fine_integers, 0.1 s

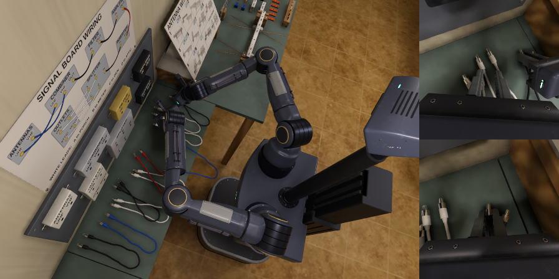R 602 -312 816, 55 -14 -82, -25 -97 0, 13. L 605 -183 866, 40 -44 -81, -56 -81 17, 21. Base. Camera 371 384 1985, 0 -43 -91, -94 -31 15
60205,-31181,81580,29021,-3723,9136,1266,60500,-18319,86616,26037,-7312,7483,2131,0,0,0

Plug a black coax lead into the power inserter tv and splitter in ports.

60162,-31124,82260,29021,-3724,9138,37,60500,-18318,86616,26036,-7313,7483,2131,7,-8,-1
